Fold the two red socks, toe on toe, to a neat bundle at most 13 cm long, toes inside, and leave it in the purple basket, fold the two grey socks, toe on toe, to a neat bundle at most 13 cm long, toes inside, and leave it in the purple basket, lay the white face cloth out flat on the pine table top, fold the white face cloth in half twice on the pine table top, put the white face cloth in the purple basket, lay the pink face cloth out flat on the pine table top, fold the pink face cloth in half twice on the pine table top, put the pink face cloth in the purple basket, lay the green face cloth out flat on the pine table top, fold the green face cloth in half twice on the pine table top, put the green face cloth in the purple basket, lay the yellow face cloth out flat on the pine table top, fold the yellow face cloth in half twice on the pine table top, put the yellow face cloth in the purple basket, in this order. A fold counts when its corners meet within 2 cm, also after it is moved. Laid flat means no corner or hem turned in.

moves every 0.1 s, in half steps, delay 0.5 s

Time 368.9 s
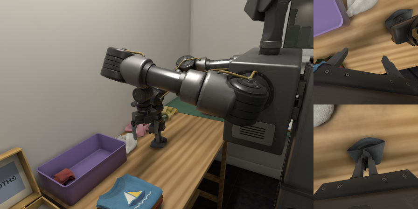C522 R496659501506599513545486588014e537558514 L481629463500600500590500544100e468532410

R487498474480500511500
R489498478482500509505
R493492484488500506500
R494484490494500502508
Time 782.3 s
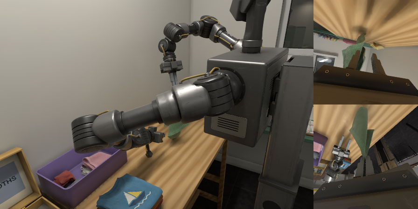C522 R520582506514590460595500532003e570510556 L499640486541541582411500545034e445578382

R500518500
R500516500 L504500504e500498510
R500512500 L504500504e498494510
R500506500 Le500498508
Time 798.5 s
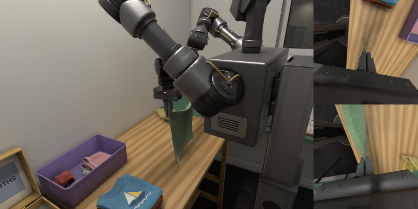C522 R542597498505600496417506556003e569501549 L509597447504600497417505555003e473486413

R489542514496500496500 L482540503498500496500
R483548517494500494500 L478548509496500492500
R471544525494500492500e484540511 L467544519494500492500
R459534529494500492500 L457534526494500492500
R451526532496500492500 L449526532494500492500
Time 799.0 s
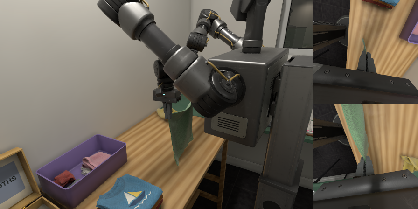C522 R542599499505600496417506556003e568503549 L508600447505600496417507555003e472489414

R451526534496500492500 L449526532496500492500e468552499
R449538534496500494500 L449538532496500494500e468560507
R451554534 L451554532e467572515
R451568532498500498500 L451568532498500498500e471578521
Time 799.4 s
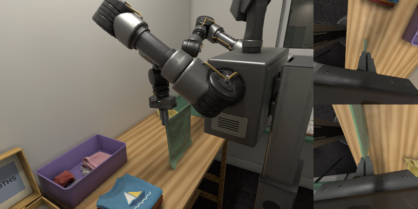C522 R539608502510599493418512555003e565512552 L503608449510599494417511555003e465498417

R453574532 L453574532498500498500e477576525
R453576530498500498500 L453576532e481582525
R455576530 L453576530498500500500e481582519
R455574530 L453574530
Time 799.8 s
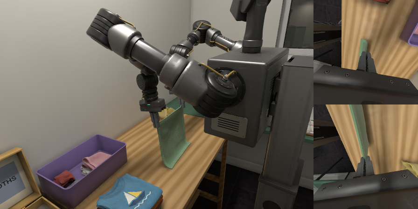C522 R529613508515598490419518555003e561518552 L494614455515598490418518555003e459507417

R453572532 L451572530500500500500e493568520
R453570532 L453570532e497572522
R453570532 L453568532
R453564530 L453564532
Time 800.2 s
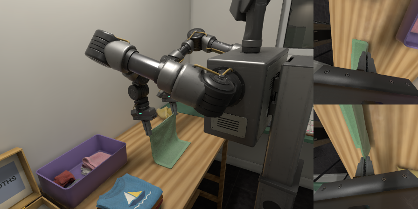C522 R520628515517598488419521555003e554528551 L484628461517598489419521554003e454523422

R455560528e471564469 L455558530e507562520
R459546527e477554469 L459546529502500502500
R463538527502500502500e477544471 L461536527
R461528525e479538465 L463530525502500504500
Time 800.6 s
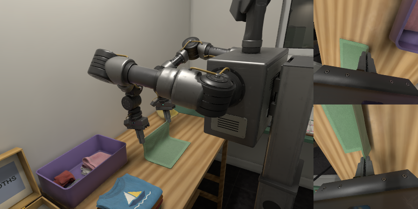C522 R510642521517598488419521555003e548540547 L475642467518598488419522554003e453538426

R465528525502500502500e479546465 L465526525e513532520
R465524523502500502500e481548463 L465524523502500504500e513540516
R469524521e481546459 L467522521e515534517
R473520517502500502500e481538459 L471520517502500502500e511520518
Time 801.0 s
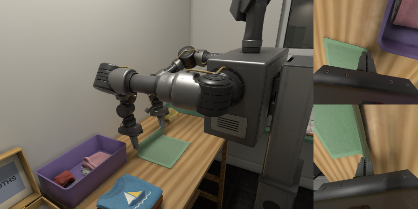C522 R502654527517598488419521555003e542551541 L466654473518598488419521554003e454549431

R479516515 L479514515502500502500e511516518
R488508510502500502500 L488508508e508508508
hold
hold
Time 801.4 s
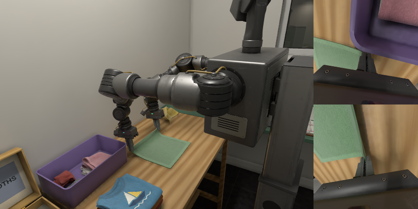C522 R494659532516598489419520555003e538560534 L459659478516598489418519555003e457556435

hold
hold
R500500502500500500510 L500500502500500500510
R498500502500500500521 L498500502500500500521
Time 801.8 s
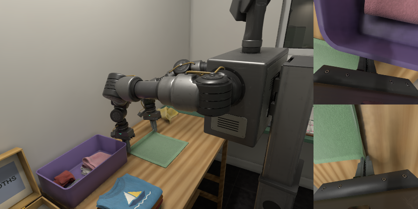C522 R490663535515598489419518555003e535566527 L454663481515598490418518555003e459560438

R498500502 L498502502
R496500502502500500500 L496502502500500502514
R490502506504500504500 L492500508502500506500
R484500507506500508500 L486500511506500508500
R480500511508500510500 L481498515508500510500
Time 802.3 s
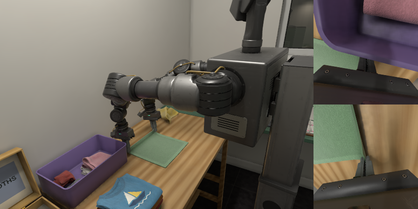C522 R490663535515598490418518555004e535566527 L454663481515598490418518555004e459559438

R476498513508500512500 L479498517508500512500
R476498513508500512503 L479498517508500512500
R480496509508500512505 L485496515508500510504
R486484501506500508500 L495484514506500508500
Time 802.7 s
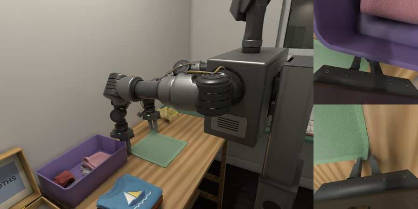C522 R488663536513599491418516555024e534566526 L453663482513599491418515555025e459560439

R492468492504500506503 L506468512504500506503
R497456486504500504500 L512458510504500504500
R497454482502500504503 L518454513504500504503
R499460472500500500500 L525460515500500500500
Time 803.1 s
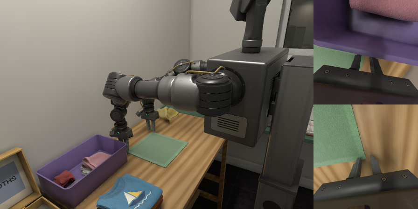C522 R484663538505600496417507556029e535565528 L449663486505600496417506555025e459559438

R501468466496500496503 L534468513496500496503
R503476462494500492500 L538476511494500492500
R505480466494500492500 L534480509494500492500
R503488476496500494500 L522488505496500494500
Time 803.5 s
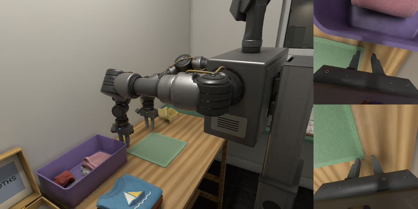C522 R482656537501600499417501556035e537560533 L450657488501600500417501556035e458555437

hold
hold
hold
hold
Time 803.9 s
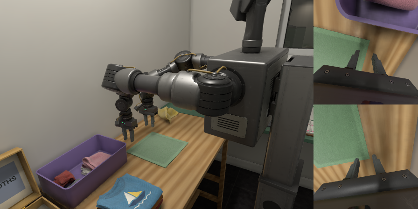C522 R482650530504600497417505556038e536555532 L456651491504600497417505555038e459551438

R502540502500498500500 L500540502
R502576502 L502574504
R502578502 L502578502498500498500
R498550502 L500552502
R500532500 L500532500
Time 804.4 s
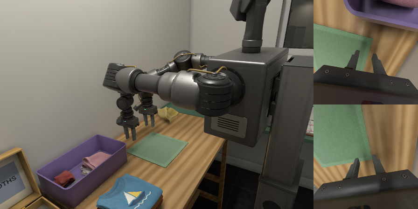C522 R483649528506600496417507556038e535554530 L458650491506600496417507555038e460550440

R500524498 L502522498e506512506
R500518498 L502518500
R500514500 L500514500
R500510502 L498510500
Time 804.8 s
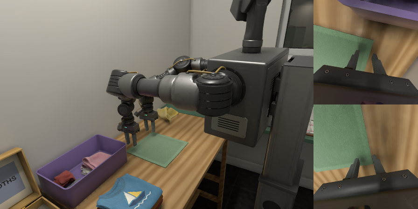C522 R483660528506600496417507555038e534562527 L458660492506600496417507555038e462558442

L498504500
hold
hold
R502504500500500500496 L500502498500500500496
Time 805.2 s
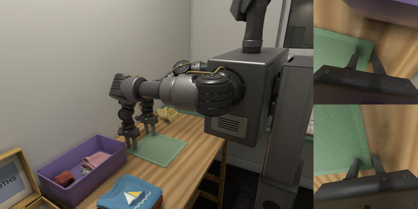C522 R483665528506600496417507555038e534567525 L458665491506600496417508555038e464562444

R504504498 L502502498
R506504498 L504502496500500500496
R506502496500500500496 L504502496
R508502494 L506502496500500500496
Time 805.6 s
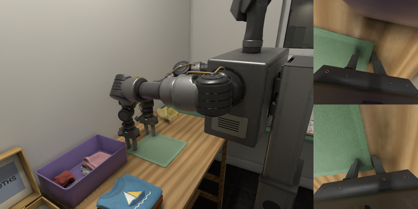C522 R483666528506600496417507555038e534567524 L458666492506600496417508555038e464562444

R508502494500500500496 L508502494
R508502494 L508502494500500500496
R508502496500500500496 L508502494
R508502496 L506502496500500500496
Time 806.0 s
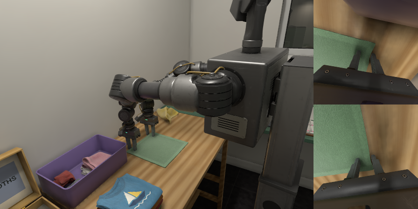C522 R483666528506600496417507555031e534567525 L459666491506600496417508555030e463562443

R506502496500500500496 L506502496
R506502496 L506502496500500500496
R504504498500500500496
R504502498 L502502496500500500496
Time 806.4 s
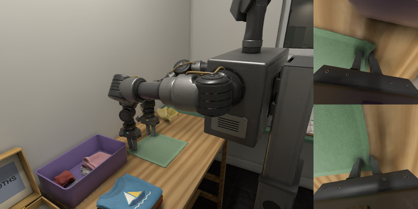C522 R484666527506600496417507555026e535566528 L460666490506600496417508555022e463562442

R502502500500500500496
L500504500500500500497
R500504500500500500497
L500502500500500500497
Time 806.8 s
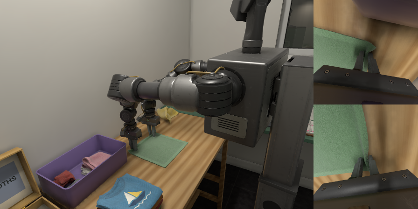C522 R486666526506600496417507555014e536565529 L461666490506600496417507556014e462562442

R500504500500500500497
hold
hold
hold
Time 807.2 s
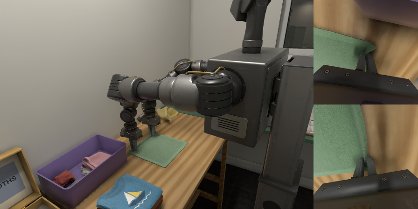C522 R486666526505600496417507555007e536565530 L461666489506600496417507556007e462562441

R504496498 L502496498500500502506
R508488496502500502506 L506488494502500504500
R512480492504500504500 L510480492504500504500
R514472491504500506500 L514472491504500504500
R516468489 L516468489502500504500
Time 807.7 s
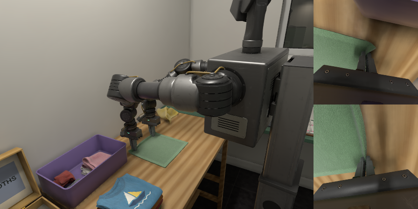C522 R486666526505600496417507555005e536565530 L461666489506600496417507556004e462562441

R518464489504500504500 L518464487502500506500
R525460483506500508500 L525460483506500508500
R531452479508500510500 L531452479508502510500e481456475
R539448473508502512500 L537448473508502512500e485452477
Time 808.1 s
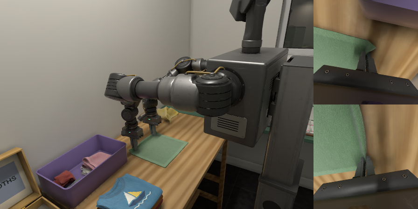C522 R488664525504600498417504555005e537563533 L463664488504600498417505556005e460560440

R543448472508502512500 L539448471508502512500
R543456472507500514500 L541456471510500512500
R543466472510500512500 L541466471509500514500
R541472471510500512500 L541472471509500514500
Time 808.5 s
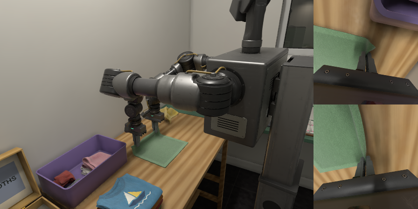C522 R492656523499600501417499556005e541557540 L467656486499600501417499556005e457554436

R543480472509502514500 L543480472507502514500
R547494470509502514500 L545494470507502514500
R549510468509500514500 L547510470509502516500
R547524468509500514500 L547522468509500516500e530516547
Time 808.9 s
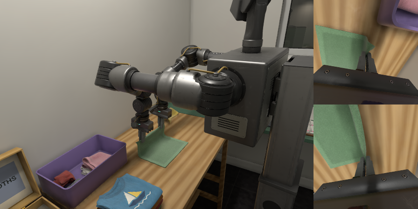C522 R500647517489599506418488556005e547549547 L475647480491599507418488556005e454546431

R545528468509500514500 L543528468509500514500e538522557
R539530473510502512500 L537530473508500512500e538526551
R533528477508502508500 L531528479506500508500e531532541
R527530481506500506500 L527528483504500508500e533534541
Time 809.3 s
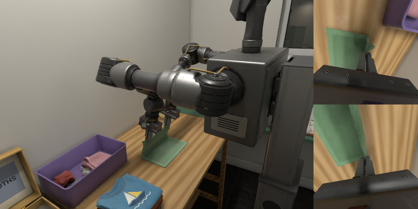C522 R509644511480597513420476555005e548546548 L483644474481597513420477556005e456543433

R523528483504500506500e479524473 L523528483504500508500e538524545
R521528485504500506500e473512463 L523528485504502508500e546514552
R522526487504500506500e475512461 L521528485504502506500e544514546
R520524489504500504500 L518524487
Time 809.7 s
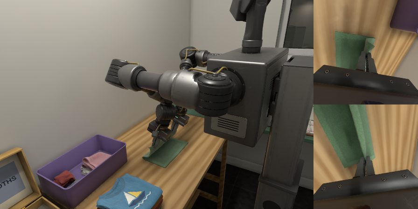C522 R517649505471594519423466554005e544551544 L491649469472594519423466554004e462547443

R518524489 L516524487
R514524489 L516522491
R514522489 L514522491
R514520493 L512520490
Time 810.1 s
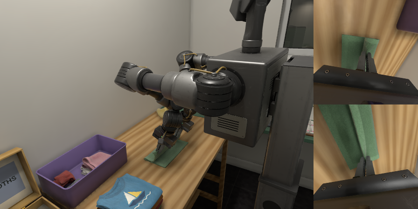C522 R521655502467592521425461553005e540555538 L496655466468592522425461553004e469552451

R510514494 L510516492
R506510496
R502504498
hold
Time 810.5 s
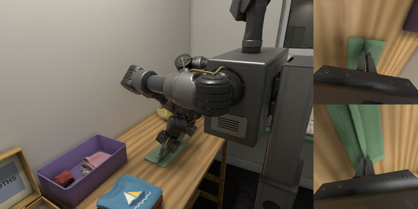C522 R525659500467592522425460553005e537559533 L499659463467592523425460553004e475557456

hold
Le510492506
Le519478517
L502500500e527472523
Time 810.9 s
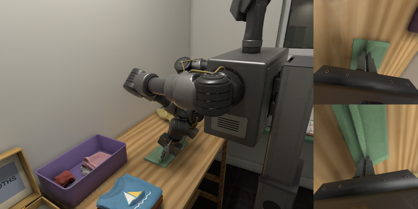C522 R526662499467592522425460553005e537563531 L501662462467592523425460553004e477561457

R502498500 L502500498e527474521
R502498498 L502500496
R502500496 L502500496e514490511
Le521484515
Le531474521
